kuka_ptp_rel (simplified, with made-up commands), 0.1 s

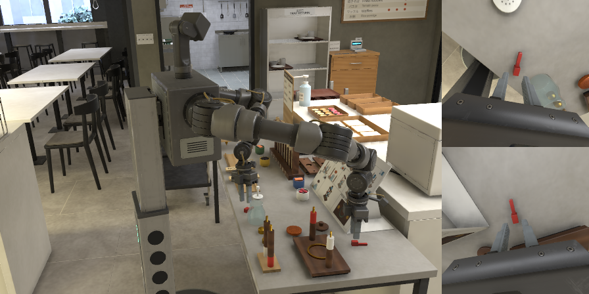R joints 82 39 -114 76 -61 1 -32, 556 -380 53, 0 0 -100, -33 -94 0, 28. L joints 77 -2 -117 120 -61 -28 54, 280 -6 56, -3 -18 -98, 47 -87 15, 29. Torso joints 799. Base. Camera -248 -1437 855, 27 90 -35, 95 -30 -3

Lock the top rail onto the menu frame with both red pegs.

R: PTP_REL {A1 -0.99, A2 -0.40, A3 -0.17, A4 -1.10, A5 0.92, A6 -0.06, A7 -0.52}
L: PTP_REL {A1 -0.92, A2 -0.31, A3 -1.02, A4 -1.50, A5 1.21, A6 -0.52, A7 -1.37}
SET_torso({t1 0.9})
